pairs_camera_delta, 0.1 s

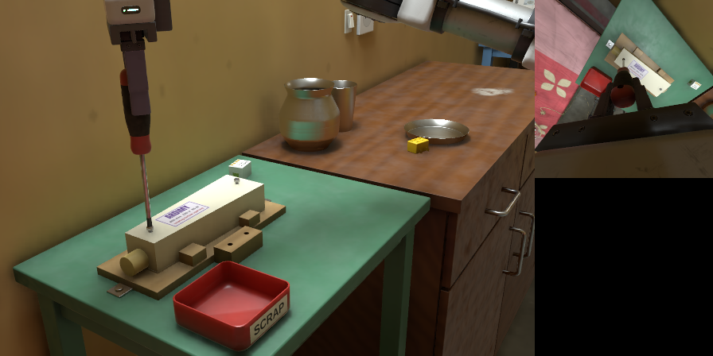R -149 -91 668, 3 92 39, -28 -37 89, 31. Base. Camera 1179, -3 -92 -39

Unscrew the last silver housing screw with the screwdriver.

position x=+0 y=-8 z=-3 rotation rx=+0.0 ry=-0.2 rz=+0.0 grip=-9 | base forward=+0 left=+0 turn_left=+0.0
